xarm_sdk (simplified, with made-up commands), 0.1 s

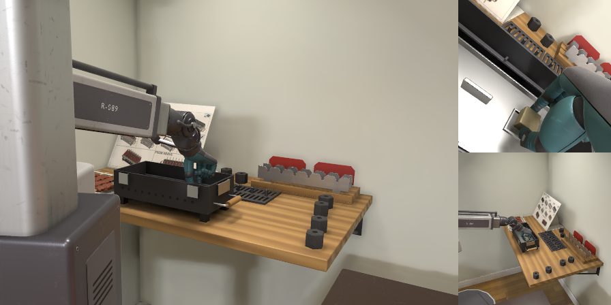R 616 -234 73, 1 0 -100, 91 -41 1, 6, tips 15 27 121, 15 65 123, 7 32 70, -8 29 64, -17 31 57. Base. Camera -587 -400 427, 98 6 -20, 7 -100 3
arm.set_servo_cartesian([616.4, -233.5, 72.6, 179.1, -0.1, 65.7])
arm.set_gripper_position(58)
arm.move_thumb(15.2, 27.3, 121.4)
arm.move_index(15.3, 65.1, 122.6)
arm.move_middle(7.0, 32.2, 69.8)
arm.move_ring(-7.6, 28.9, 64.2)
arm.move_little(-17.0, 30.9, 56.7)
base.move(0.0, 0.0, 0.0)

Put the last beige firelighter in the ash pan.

arm.set_servo_cartesian([618.4, -234.6, 61.4, 178.7, -0.1, 65.7])
arm.set_gripper_position(0)
arm.move_thumb(16.4, 41.0, 117.1)
arm.move_index(17.5, 51.5, 119.8)
arm.move_middle(7.0, 32.1, 69.6)
arm.move_ring(-7.9, 29.1, 62.8)
arm.move_little(-16.5, 31.0, 57.5)
base.move(0.0, -0.1, 0.0)
